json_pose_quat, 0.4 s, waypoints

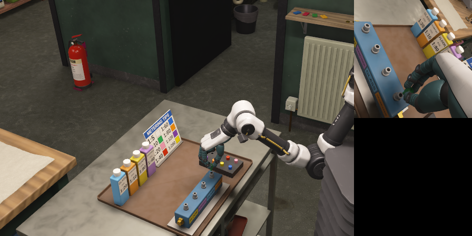R 502 -217 128, 4 0 -100, 100 3 4, 4, tips 16 38 124, 24 56 125, 6 57 126, -10 43 56, -22 42 51. Base. Camera 614 1069 1198, 0 -83 -56, -100 4 -6
{"arm": {"position": [0.502, -0.217, 0.128], "rotation": [0.014, 0.697, 0.717, 0.011], "gripper": 0.004, "thumb": [0.016, 0.038, 0.124], "index": [0.024, 0.056, 0.125], "middle": [0.006, 0.057, 0.126], "ring": [-0.010, 0.043, 0.056], "little": [-0.022, 0.042, 0.051]}, "base": [0.000, 0.000, 0.000]}

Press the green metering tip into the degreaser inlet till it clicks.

{"arm": {"position": [0.501, -0.217, 0.114], "gripper": 0.000, "thumb": [0.017, 0.060, 0.116], "index": [0.022, 0.047, 0.122], "middle": [0.005, 0.044, 0.119], "ring": [-0.011, 0.043, 0.056]}, "base": [0.000, 0.000, 0.001]}
